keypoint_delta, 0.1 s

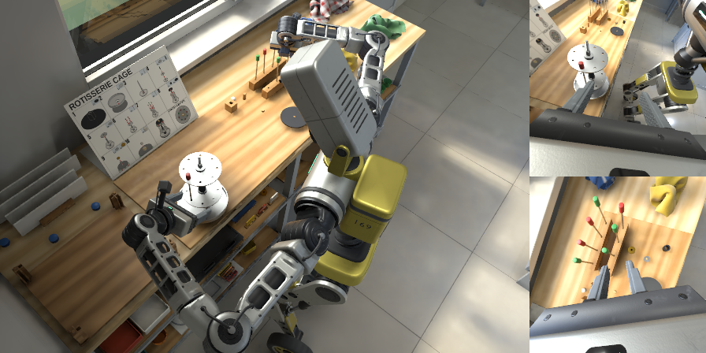R 148 1034 1302, 8 87 49, 99 0 -17, 30. L -122 964 591, 43 57 70, 85 0 -53, 80. Base. Camera 1276, 5 81 58, 100 -7 0

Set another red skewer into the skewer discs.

R508503552520498505516498490 L500500500 B500500500
